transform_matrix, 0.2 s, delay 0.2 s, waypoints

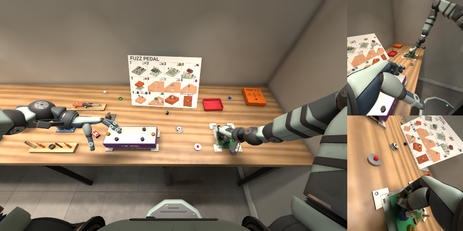R 455 -243 31, 0 0 -100, 87 50 0, 3, tips 11 29 105, 14 52 106, 6 37 62, -8 35 55. L 354 239 225, -56 -51 -66, -67 75 -1, 81, tips 13 10 103, 18 -89 104, 3 -89 105, -11 -90 102. Base. Head 0 52. Camera 130 0 644, 62 0 -79, 0 -100 0
right matrix: -0.500 0.866 0.003 0.455 0.866 0.500 -0.003 -0.243 -0.004 0.001 -1.000 0.031; gripper: 0.003; thumb: 0.011 0.029 0.105; index: 0.014 0.052 0.106; middle: 0.006 0.037 0.062; ring: -0.008 0.035 0.055
left matrix: -0.496 -0.667 -0.556 0.354 -0.434 0.745 -0.506 0.239 0.752 -0.009 -0.659 0.225; gripper: 0.081; thumb: 0.013 0.010 0.103; index: 0.018 -0.089 0.104; middle: 0.003 -0.089 0.105; ring: -0.011 -0.090 0.102
base: 0.000 0.000 0.000
head: -0.001 0.900

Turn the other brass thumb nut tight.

right matrix: -0.499 0.866 0.003 0.455 0.866 0.499 -0.004 -0.243 -0.004 0.001 -1.000 0.031; gripper: 0.007; thumb: 0.014 0.025 0.105; index: 0.013 0.056 0.106; ring: -0.008 0.035 0.054
left matrix: -0.496 -0.666 -0.557 0.354 -0.438 0.746 -0.502 0.239 0.750 -0.005 -0.662 0.225
head: -0.015 0.894
